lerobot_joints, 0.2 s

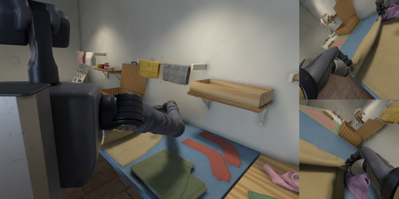R joints 48 46 -28 54 91 -46 -49, 712 -441 89, 36 15 -92, 85 37 39, 2, tips 15 35 125, 21 52 126, 3 51 126, -13 47 122, -28 49 109. L joints 84 -6 -100 107 33 -104 110, 438 -136 129, 26 0 -96, -96 1 -26, 0, tips 18 -35 124, 22 -50 125, 6 -49 125, -13 -47 122, -28 -49 109. Torso joints 668. Base. Camera -432 -217 556, 95 -15 -27, -14 -99 5
{"right_j1.pos": 47.6, "right_j2.pos": 45.8, "right_j3.pos": -27.8, "right_j4.pos": 53.6, "right_j5.pos": 90.7, "right_j6.pos": -46.1, "right_j7.pos": -48.5, "right_grip.pos": 2, "right_thumb_x.pos": 15.4, "right_thumb_y.pos": 34.9, "right_thumb_z.pos": 124.9, "right_index_x.pos": 21.3, "right_index_y.pos": 52.2, "right_index_z.pos": 126.2, "right_middle_x.pos": 2.6, "right_middle_y.pos": 51.5, "right_middle_z.pos": 126.4, "right_ring_x.pos": -12.7, "right_ring_y.pos": 47.0, "right_ring_z.pos": 121.8, "right_little_x.pos": -27.6, "right_little_y.pos": 48.7, "right_little_z.pos": 108.7, "left_j1.pos": 83.6, "left_j2.pos": -6.1, "left_j3.pos": -99.7, "left_j4.pos": 107.1, "left_j5.pos": 32.8, "left_j6.pos": -104.1, "left_j7.pos": 110.3, "left_grip.pos": 0, "left_thumb_x.pos": 17.8, "left_thumb_y.pos": -35.0, "left_thumb_z.pos": 124.4, "left_index_x.pos": 21.7, "left_index_y.pos": -49.6, "left_index_z.pos": 125.4, "left_middle_x.pos": 6.1, "left_middle_y.pos": -49.0, "left_middle_z.pos": 124.7, "left_ring_x.pos": -12.5, "left_ring_y.pos": -47.0, "left_ring_z.pos": 122.0, "left_little_x.pos": -27.6, "left_little_y.pos": -49.1, "left_little_z.pos": 109.2, "t1.pos": 667.8, "forward.pos": 0.0, "left.pos": 0.0, "turn_left.pos": 0.0}

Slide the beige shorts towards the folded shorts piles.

{"right_j1.pos": 43.4, "right_j2.pos": 46.7, "right_j3.pos": -25.0, "right_j4.pos": 54.9, "right_j5.pos": 94.1, "right_j6.pos": -44.6, "right_j7.pos": -52.2, "right_grip.pos": 0, "right_thumb_x.pos": 19.9, "right_thumb_y.pos": 71.1, "right_thumb_z.pos": 107.8, "right_index_x.pos": 19.1, "right_index_y.pos": 29.0, "right_index_z.pos": 115.2, "right_middle_x.pos": 4.5, "right_middle_y.pos": 40.5, "right_middle_z.pos": 119.7, "right_ring_x.pos": -12.5, "right_ring_y.pos": 47.3, "right_ring_z.pos": 121.6, "right_little_x.pos": -27.6, "right_little_y.pos": 48.6, "right_little_z.pos": 108.7, "left_j1.pos": 76.1, "left_j2.pos": -8.6, "left_j3.pos": -99.7, "left_j4.pos": 106.4, "left_j5.pos": 24.6, "left_j6.pos": -107.4, "left_j7.pos": 107.8, "left_grip.pos": 0, "left_thumb_x.pos": 19.8, "left_thumb_y.pos": -69.8, "left_thumb_z.pos": 107.5, "left_index_x.pos": 18.3, "left_index_y.pos": -28.6, "left_index_z.pos": 115.1, "left_middle_x.pos": 5.0, "left_middle_y.pos": -40.4, "left_middle_z.pos": 119.8, "left_ring_x.pos": -12.5, "left_ring_y.pos": -47.3, "left_ring_z.pos": 121.9, "left_little_x.pos": -27.5, "left_little_y.pos": -49.3, "left_little_z.pos": 109.2, "t1.pos": 667.5, "forward.pos": 0.0, "left.pos": 0.0, "turn_left.pos": 0.0}
